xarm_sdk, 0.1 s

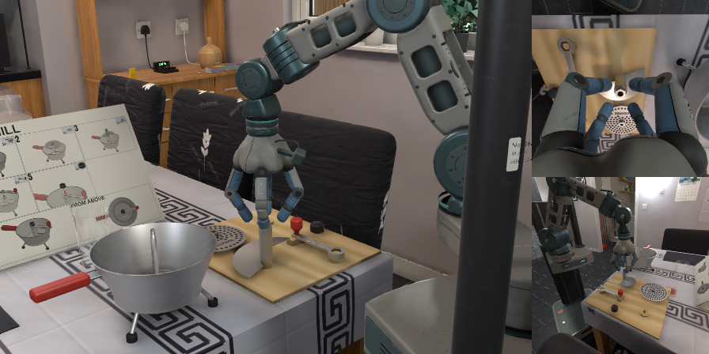R 505 223 120, 0 0 -100, 38 93 0, 46, tips 0 -32 157, 33 0 157, 0 33 157, -32 0 157. Camera -532 543 550, 91 -28 -31, -31 -95 -3
arm.set_servo_cartesian([504.9, 223.2, 119.8, -180.0, 0.1, 157.9])
arm.set_gripper_position(242)
arm.move_thumb(0.0, -31.9, 156.9)
arm.move_index(32.6, 0.0, 157.2)
arm.move_middle(0.0, 32.7, 157.0)
arm.move_ring(-31.9, 0.0, 157.3)

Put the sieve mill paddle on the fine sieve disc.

arm.set_servo_cartesian([503.6, 223.3, 89.7, -180.1, 0.2, 158.1])
arm.set_gripper_position(176)
arm.move_thumb(0.0, -24.9, 154.9)
arm.move_index(20.6, 0.0, 153.2)
arm.move_middle(0.0, 20.7, 153.0)
arm.move_ring(-19.9, 0.0, 153.3)
